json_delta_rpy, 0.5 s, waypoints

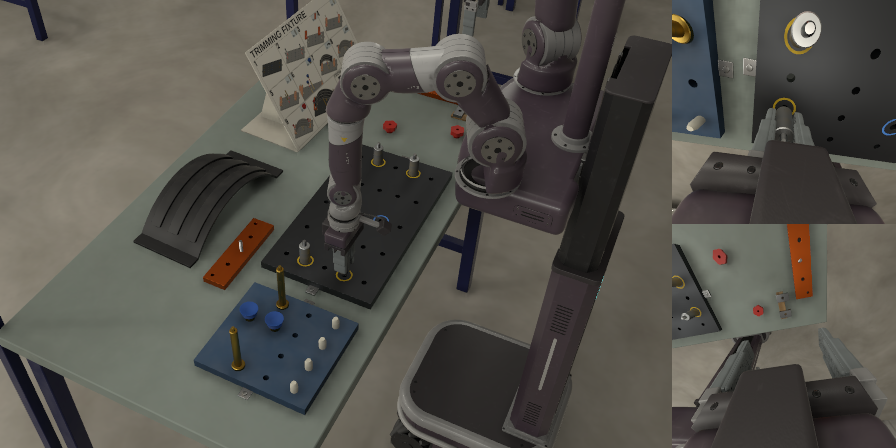R 301 -423 302, 0 -1 -100, 0 -100 1, 94. L 321 297 63, -1 0 -100, 0 -100 0, 24. Base. Camera -200 1361 1320, 33 -64 -69, -89 -45 0

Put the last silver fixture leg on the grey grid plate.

{"right": {"position": {"x": -0.1, "y": -0.3, "z": -0.2}, "rotation": {"roll": 0.2, "pitch": 0.1, "yaw": -0.1}}, "left": {"position": {"x": 0.2, "y": 0.4, "z": -7.0}, "rotation": {"roll": 0.0, "pitch": -0.3, "yaw": -0.1}, "grip": 0.14}}
